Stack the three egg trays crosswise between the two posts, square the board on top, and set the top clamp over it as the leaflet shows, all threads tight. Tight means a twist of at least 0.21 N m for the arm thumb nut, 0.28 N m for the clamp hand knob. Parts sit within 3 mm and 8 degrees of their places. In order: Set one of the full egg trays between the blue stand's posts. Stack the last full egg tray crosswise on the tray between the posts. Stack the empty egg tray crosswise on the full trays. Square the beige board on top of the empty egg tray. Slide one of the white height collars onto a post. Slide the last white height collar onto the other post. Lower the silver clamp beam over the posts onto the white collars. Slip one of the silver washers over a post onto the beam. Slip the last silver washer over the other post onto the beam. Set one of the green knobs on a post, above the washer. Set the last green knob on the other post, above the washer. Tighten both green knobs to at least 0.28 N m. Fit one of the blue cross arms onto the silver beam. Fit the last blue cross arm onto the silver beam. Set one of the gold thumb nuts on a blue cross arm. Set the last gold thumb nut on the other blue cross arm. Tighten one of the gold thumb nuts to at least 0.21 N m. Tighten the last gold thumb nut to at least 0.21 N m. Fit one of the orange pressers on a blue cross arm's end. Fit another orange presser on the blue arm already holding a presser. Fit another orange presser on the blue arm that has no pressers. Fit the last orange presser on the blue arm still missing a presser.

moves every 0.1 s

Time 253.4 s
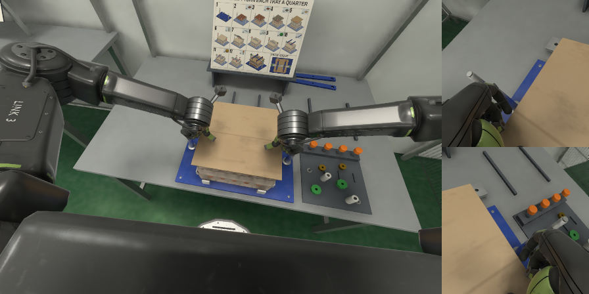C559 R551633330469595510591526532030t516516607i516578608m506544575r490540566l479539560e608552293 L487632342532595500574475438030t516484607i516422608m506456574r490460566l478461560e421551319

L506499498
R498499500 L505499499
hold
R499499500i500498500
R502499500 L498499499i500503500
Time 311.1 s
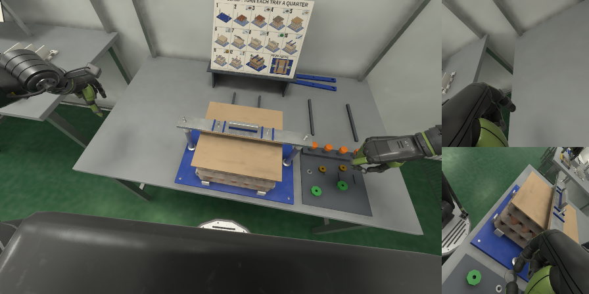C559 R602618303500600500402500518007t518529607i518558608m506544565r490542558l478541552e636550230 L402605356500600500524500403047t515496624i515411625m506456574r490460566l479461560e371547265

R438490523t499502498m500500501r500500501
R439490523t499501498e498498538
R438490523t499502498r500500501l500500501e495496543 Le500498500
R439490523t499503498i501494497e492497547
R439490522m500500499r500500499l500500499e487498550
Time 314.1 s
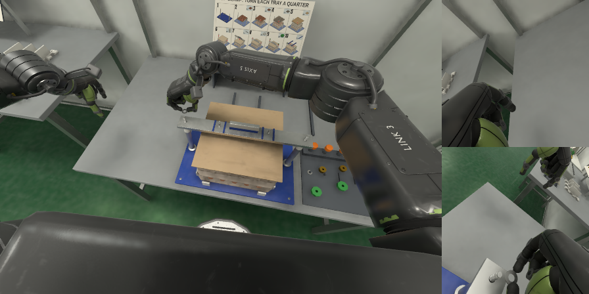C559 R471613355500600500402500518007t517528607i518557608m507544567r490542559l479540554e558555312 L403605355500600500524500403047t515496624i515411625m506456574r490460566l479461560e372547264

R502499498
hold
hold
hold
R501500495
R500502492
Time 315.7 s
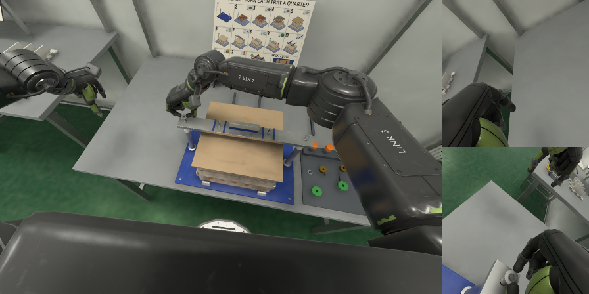C559 R470617352501600500402501518007t517528606i518558608m507544567r490542559l479540554e558559312 L403605355500600500524500403047t515496624i515411625m506456574r490460566l479461560e372547264

R502504499499500500500
R502508499498500501500t500502499i501494497
R502510499498500501500t500503499m500501499
R502510498498500501500r499500499l500501499
R502507498t502503499m500501498r499501498
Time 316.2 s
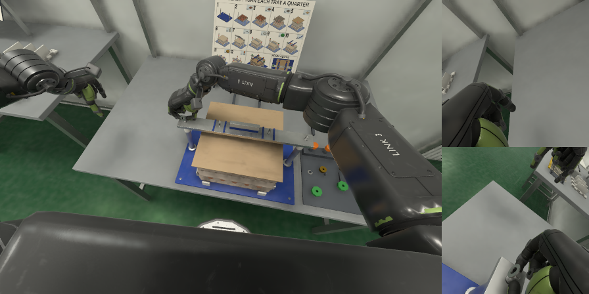C559 R470622352499600496402500518003t516531605i519554606m507544566r490542559l479541553e558562311 L403605355500600500524500403047t515496624i515411625m506456574r490460566l479461560e372547264

Rt501503499i500497499m500501498r500501497l500501498
Ri500496499m500500498
Rm500500498
Rt501502500l500500499
Ri501496499
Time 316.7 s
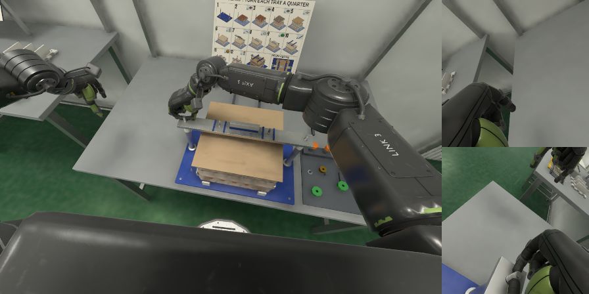C559 R470622352499600496402500518001t518533606i519554607m507545563r490543557l478542551e557562311 L403605355500600500524500403047t515496624i515411625m506456574r490460566l479461560e372547264

hold
Rt500501499
hold
hold
hold
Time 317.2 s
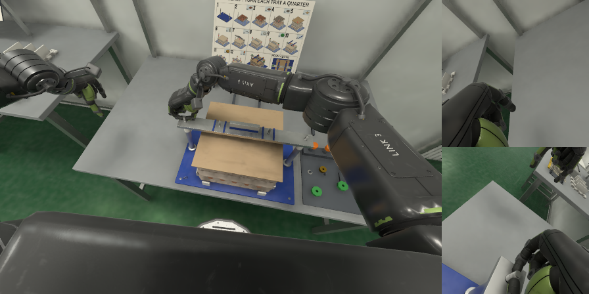C559 R471621352499600497402500518001t518534606i519554607m507545563r490543556l478541551e558562311 L403605355500600500524500403047t515496624i515411625m506456574r490460566l479461560e372547264

hold
hold
Lt500501500i500497500
Lt500506501i500492500
Lt500512500i500487499
Lt500514499i500487498
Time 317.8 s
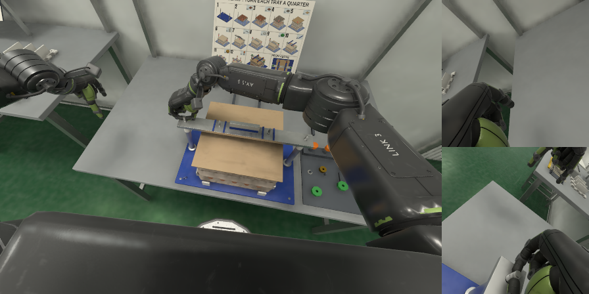C559 R471621352499600496402500518001t518534606i519554607m507545563r490543556l478541551e557562311 L403605355500600500524500403061t515505625i515400625m506456574r490460566l479461560e372547264

Lt500510498
hold
hold
hold
hold
hold
hold
Ri501495497
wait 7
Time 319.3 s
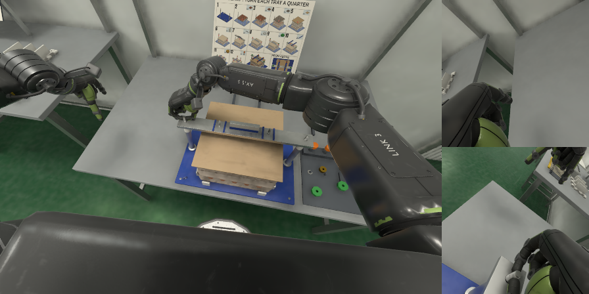C559 R471622352499600497402500518001t518534605i520554607m507545563r490543556l478541551e558562311 L403605355500600500524500403071t515512623i515395624m506456574r490460566l479461560e372547264

Ri500497499 L506503495500503500500t500485501i500516501
R501498498t500501500i500499500 L512509491500506500500t500483499i500518498
Rt500498500i500502500 L521516486500510500500t500484496i500515495
R501497498t500496500i500504500 L528522481500514500500t500488490i501513483
R501492498t499490500i499513500m500499502r500499502l500499501 L535529476500518500500t501489485i501511486
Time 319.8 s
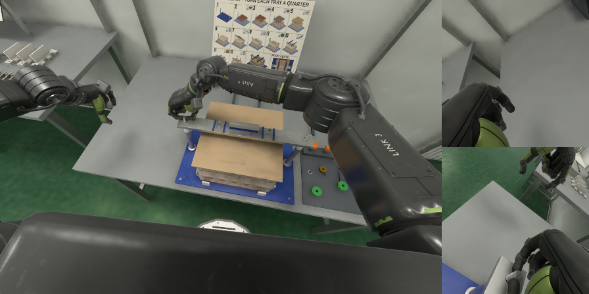C559 R471621352499600496402500518003t518532606i520556607m507545563r490543556l478541551e558562311 L411612350500600500510500400041t515492619i515416618m506456574r490460566l479461560e371548263

R501484499t499491501i498515500m500499506l500499503 L540534472500520500500t501489487i501510489
R501476499t500496501i498510500m500498507r500498506 L542536471500521500500t501488492i501510497
R504471498500501500500i498503500m500499507r500500504l501499505 L543536472500522499500t501490497i501506499
R519472495500502500500t500501500m500500505r500499503 L544537471500522499500t500496499i500505500
R537477492500503500500m500501504r500500502l500500503 L543537470500522499500i500502500
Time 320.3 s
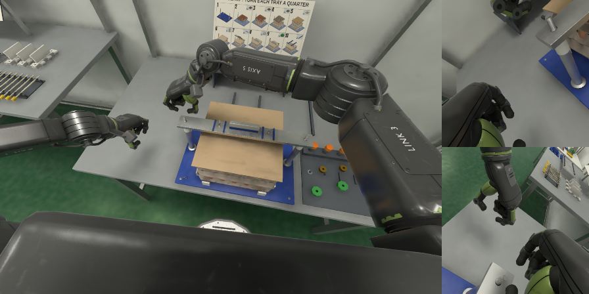C559 R474610351499600497402500519016t517525607i517569608m507543572r490541562l479540556e563555312 L433632336499600500470500405018t517476607i517430607m506456574r490460566l479461560e373551268

R553485488500503500500l500500502 L544536470500522500500t500501500
R561493486500503500500r500500502l500500502 L543535471500522500500t500499500e511523522
R564498485500504500500r500500502 L543536471500522499500t500499500i500502500e513532519
R564500485500504500500 L541536472501521499500t500495498i501506498m500500498r500500498l500499498e514535516
R563501484500503499500r500500502 L536531476501519499500t500498499i500502499m500500499r499500500l500500499e514534512
